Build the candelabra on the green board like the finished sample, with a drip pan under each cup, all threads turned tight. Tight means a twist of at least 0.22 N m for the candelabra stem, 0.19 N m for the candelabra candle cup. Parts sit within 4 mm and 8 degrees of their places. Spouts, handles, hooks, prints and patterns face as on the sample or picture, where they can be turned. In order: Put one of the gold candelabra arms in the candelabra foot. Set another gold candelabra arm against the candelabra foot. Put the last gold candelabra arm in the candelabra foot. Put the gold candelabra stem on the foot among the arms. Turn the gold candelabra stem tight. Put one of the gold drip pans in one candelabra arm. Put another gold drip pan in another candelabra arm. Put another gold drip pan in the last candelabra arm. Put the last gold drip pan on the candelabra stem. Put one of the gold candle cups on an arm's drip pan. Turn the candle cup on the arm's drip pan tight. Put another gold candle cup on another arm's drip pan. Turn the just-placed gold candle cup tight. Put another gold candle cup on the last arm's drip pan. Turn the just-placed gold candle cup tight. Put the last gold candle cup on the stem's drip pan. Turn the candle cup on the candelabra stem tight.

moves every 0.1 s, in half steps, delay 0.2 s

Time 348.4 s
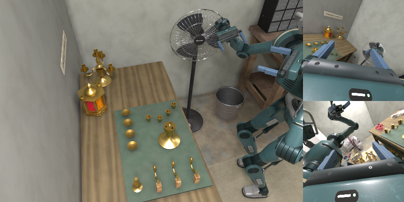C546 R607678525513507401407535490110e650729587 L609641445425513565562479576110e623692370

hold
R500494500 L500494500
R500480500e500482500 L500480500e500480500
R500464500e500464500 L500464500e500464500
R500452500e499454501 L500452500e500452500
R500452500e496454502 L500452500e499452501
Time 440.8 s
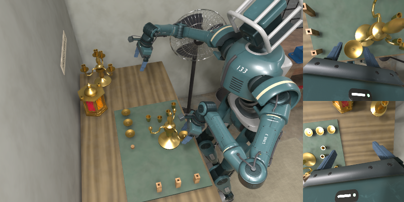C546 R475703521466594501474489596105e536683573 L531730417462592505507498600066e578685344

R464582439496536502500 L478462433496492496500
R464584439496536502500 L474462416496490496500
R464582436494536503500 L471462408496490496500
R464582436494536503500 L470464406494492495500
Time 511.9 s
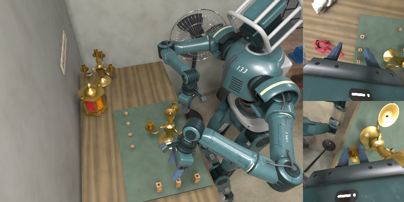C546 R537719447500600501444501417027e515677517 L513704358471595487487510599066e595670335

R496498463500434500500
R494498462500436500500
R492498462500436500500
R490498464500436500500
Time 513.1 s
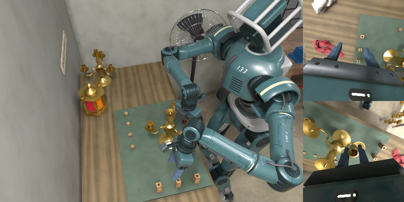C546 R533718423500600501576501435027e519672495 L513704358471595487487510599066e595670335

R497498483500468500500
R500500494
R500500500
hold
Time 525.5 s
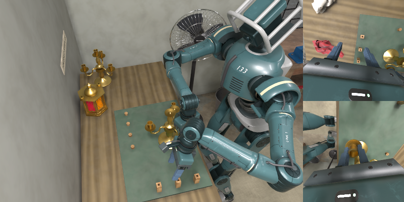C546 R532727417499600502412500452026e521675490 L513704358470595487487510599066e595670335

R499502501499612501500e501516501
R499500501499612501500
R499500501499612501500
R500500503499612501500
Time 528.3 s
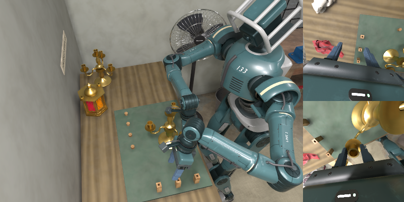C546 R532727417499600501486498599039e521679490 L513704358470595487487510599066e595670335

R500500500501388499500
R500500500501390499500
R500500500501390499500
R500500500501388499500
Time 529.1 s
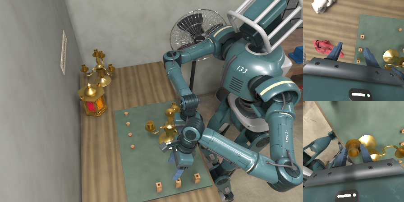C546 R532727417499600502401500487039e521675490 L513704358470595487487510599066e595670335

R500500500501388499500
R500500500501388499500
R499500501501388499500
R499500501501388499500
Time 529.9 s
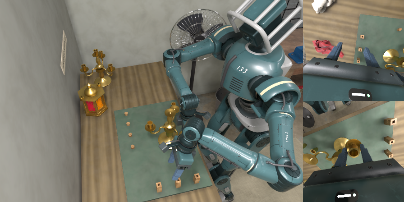C546 R532727417499600501522502402039e520672490 L513704358471595487487510599066e595670335

R500500500501390499500
R500500500501396499500
R500500500501434499500
R500500500500476500500
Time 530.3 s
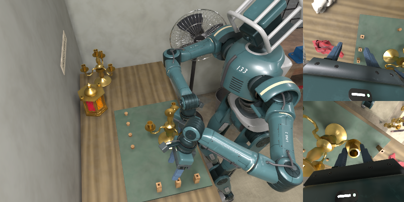C546 R532727417499600501591501459039e520672491 L513704358470595487487510599066e595670335

hold
R500500500501500501477
hold
hold
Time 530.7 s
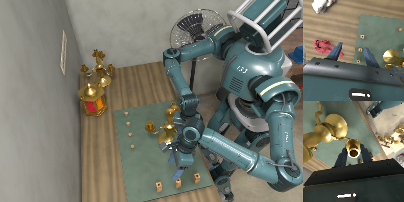C546 R532727417499600501597501477039e520672491 L513704358470595487487510599066e595670335

hold
R499500499499508499500
R499500499499546501500
R500502500499588501500
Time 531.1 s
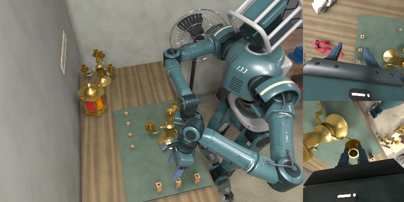C546 R532727417499600502597501477027e520672490 L513704358470595487487510599066e595670335

R500502500499608501500
R500502500497612500500
R499500501497612500500
R499502501499610501500
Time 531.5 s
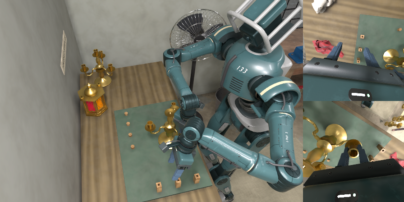C546 R532727417499600502572502431027e521672490 L513704358470595487487510599066e595670335

R499502501499612501500e500514503
R499502501499614501500
R499502501499612501500
R499502501499612501500
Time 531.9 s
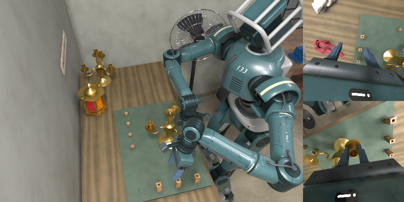C546 R532727417499600502487502401027e521674490 L513704358470595487487510599066e595670335

R499502501499612501500
R500502503499612501500
R500502503499612501500
R499502501499612501500
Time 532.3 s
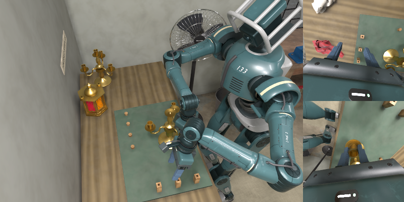C546 R532727417499600502418500443027e521675490 L513704358470595487487510599066e595670335

R499502501499612501500
R499502501499612501500
R499502501499612501500
R499502501499610501500
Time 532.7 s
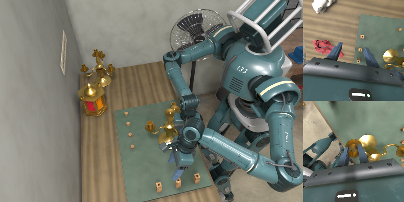C546 R532727417499600502401499512027e521676490 L513704358470595487487510599066e595670335

R500502503499612501500
R501502501499612501500e503518500
R500502500499612501500
R500500500499612501500
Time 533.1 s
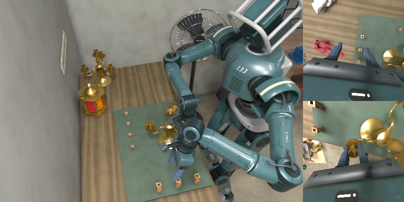C546 R532727417499600501442498581027e521677490 L513704358470595487487510599066e595670335

R500500500499612501500
R500500500499612501500
R500500500499610501500
R500500500499604501500
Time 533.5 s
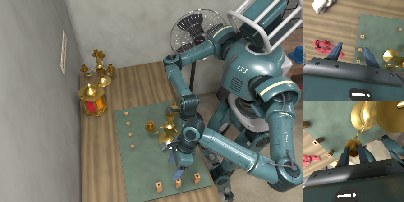C546 R532727417499600501521499598027e522681490 L513704358470595487487510599066e595670335

R500500500499566501500
R501500499500524500500
hold
hold
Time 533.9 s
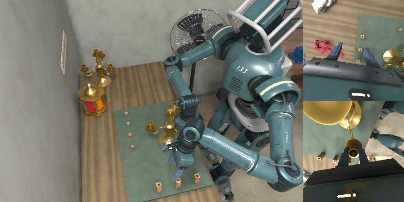C546 R532727417499600502579500561027e522683490 L513704358471595487487510599066e595670335

R500500500500500500512
hold
hold
hold
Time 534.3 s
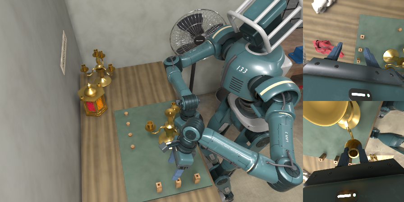C546 R532727417499600502580500560031e522683490 L513704358471595487487510599066e595670335

R500500500500474500500
R500500500500432500500
R500500500501402499500
R500500500501390499500
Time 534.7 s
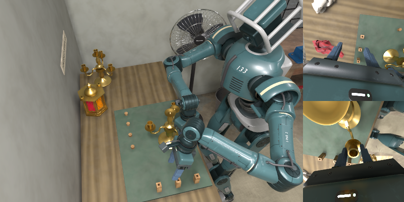C546 R532727417499600502570500571039e522682490 L513704358470595487487510599066e595670335

R500500500501388499500
R499500501501390499500
R500500500501390499500
R500500500501390499500e499494501
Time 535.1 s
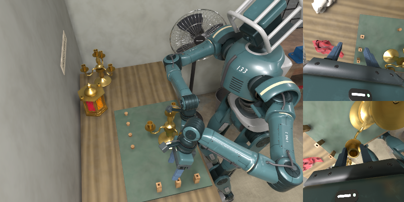C546 R532727417499600501508499600039e521680490 L513704358470595487487510599066e595670335

R500500500501390499500
R500500500501390499500
R500500500501390499500
R500500500501388499500
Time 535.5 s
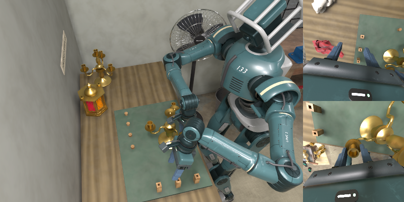C546 R532727417499600501432499574039e521678490 L513704358471595487487510599066e595670335

R500500500501390499500
R499500501501390499500
R497500500501390499500
R500500500501390499500e500500500
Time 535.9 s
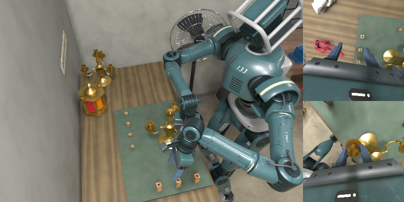C546 R532727417500600502400499500039e521675490 L513704358470595487487510599066e595670335

R501500499501414499500
R501500499500458500500
R500500500500488500500
hold
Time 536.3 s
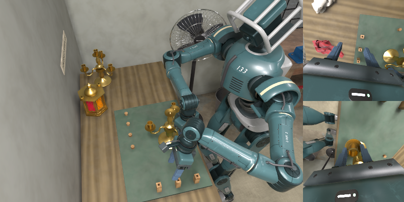C546 R532727417499600502427501432039e521675490 L513704358471595487487510599066e595670335

R499500501500502500478
hold
hold
hold
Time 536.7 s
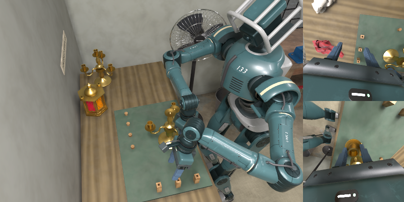C546 R532727417499600502430501428029e521675490 L513704358470595487487510599066e595670335

hold
hold
R500500500500522500500
R500502500499562501500
R501502499499592501500
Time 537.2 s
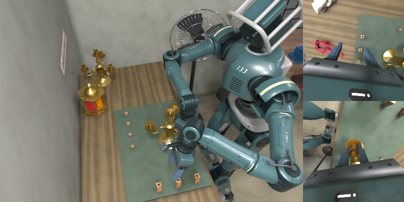C546 R532727417499600502429501430027e521675490 L513704358470595487487510599066e595670335

R501502499499602501500
R499502499499602501500
R499502499497602500500
R499502499497602500500
